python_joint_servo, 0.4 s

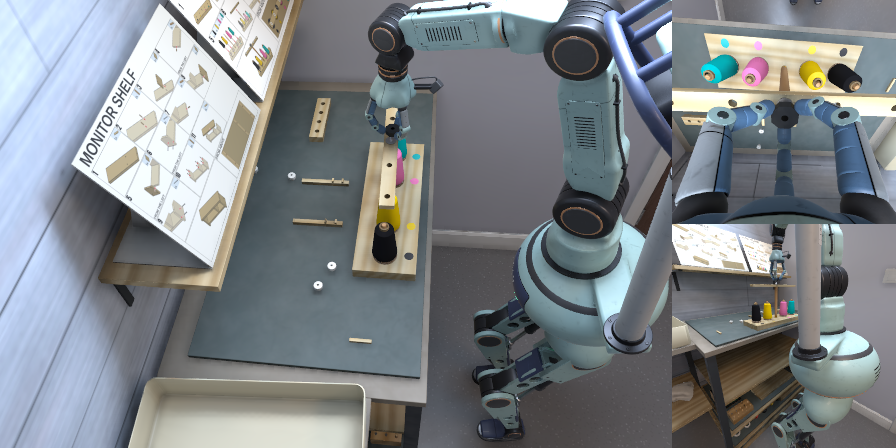R joints 28 3 101 4 70 -88, 371 -187 1157, 0 0 -100, 51 86 0, 27, tips 0 -21 146, 19 11 145, -19 11 146. Torso joints 283. Base. Camera 374 771 2053, 10 -61 -79, -100 -6 -8
arm.servo_j([0.485, 0.051, 1.757, 0.067, 1.224, -1.540])
arm.gripper.move(0.027)
arm.move_thumb(0.000, -0.021, 0.146)
arm.move_index(0.019, 0.011, 0.145)
arm.move_middle(-0.019, 0.011, 0.146)
torso.move(0.283)
base.move(0.000, 0.000, 0.000)

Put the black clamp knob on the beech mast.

arm.servo_j([0.484, 0.047, 1.765, 0.067, 1.221, -1.539])
arm.gripper.move(0.013)
arm.move_thumb(0.000, -0.006, 0.139)
arm.move_index(0.001, 0.000, 0.136)
arm.move_middle(0.000, 0.002, 0.136)
